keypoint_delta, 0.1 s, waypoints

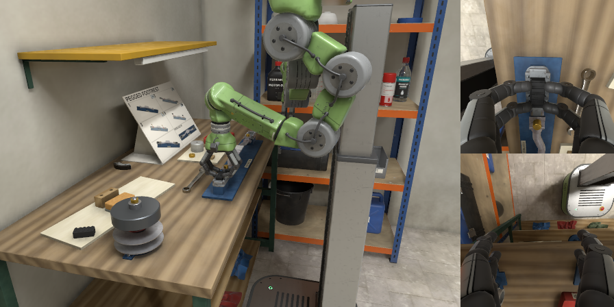R 276 422 1605, 0 100 0, -25 0 -97, 126, tips 18 -74 147, 18 74 147, -18 74 147, -18 -74 147. L -33 444 997, -1 100 0, -97 -1 25, 17, tips 18 17 130, 18 -15 130, -18 -16 130, -18 17 130. Base. Camera 505, 0 35 94, 100 1 0

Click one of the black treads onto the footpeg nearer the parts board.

R499500500500500501500501501i500500500m500500500 L500508500515500496486500504t500498499i500504498m500505497r500496498 B500500500
